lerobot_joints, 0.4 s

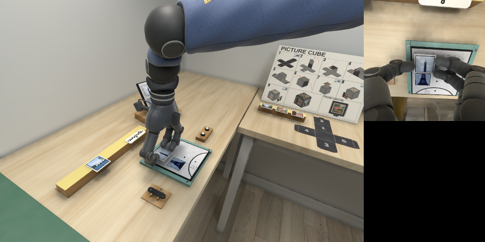R joints -14 130 8 103 -71 35 -135, 630 -633 29, 0 0 -100, -31 -95 0, 38, tips 0 -31 158, 15 30 160, -15 30 160. Torso joints 316. Base. Camera 517 -213 415, 12 -84 -52, -98 -18 7
{"j1.pos": -14.1, "j2.pos": 130.5, "j3.pos": 7.8, "j4.pos": 102.6, "j5.pos": -70.5, "j6.pos": 35.3, "j7.pos": -135.3, "grip.pos": 25, "thumb_x.pos": 0.0, "thumb_y.pos": -30.9, "thumb_z.pos": 158.4, "index_x.pos": 15.2, "index_y.pos": 29.8, "index_z.pos": 160.1, "middle_x.pos": -15.2, "middle_y.pos": 29.7, "middle_z.pos": 160.4, "t1.pos": 315.9, "forward.pos": 0.0, "left.pos": 0.0, "turn_left.pos": 0.0}

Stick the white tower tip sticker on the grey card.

{"j1.pos": -14.5, "j2.pos": 130.0, "j3.pos": 7.8, "j4.pos": 103.2, "j5.pos": -69.9, "j6.pos": 34.5, "j7.pos": -134.6, "grip.pos": 15, "thumb_x.pos": 0.0, "thumb_y.pos": -26.0, "thumb_z.pos": 156.4, "index_x.pos": 15.2, "index_y.pos": 25.9, "index_z.pos": 158.9, "middle_x.pos": -15.2, "middle_y.pos": 25.8, "middle_z.pos": 159.2, "t1.pos": 315.9, "forward.pos": 0.1, "left.pos": 0.0, "turn_left.pos": 0.0}
